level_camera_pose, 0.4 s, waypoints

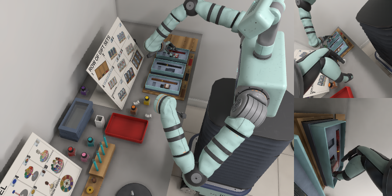R 162 1085 1171, 72 68 -14, 25 -6 97, 24, tips 14 14 104, 12 63 105, 5 38 53. L 96 994 685, 0 100 0, -18 0 -98, 24, tips 13 -14 104, 13 -64 105, 6 -37 62. Base. Camera 1142, 0 79 61, 100 0 0
R541771543572568486525494597024t500500500i500500500m500500500 L524748421500600500482500402024t500500500i500500500m500500500 B500500500

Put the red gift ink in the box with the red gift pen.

R541764542572568486524494597027t502497500i499500500m500500502 L526746428500600500501500400030t500505500i500495500
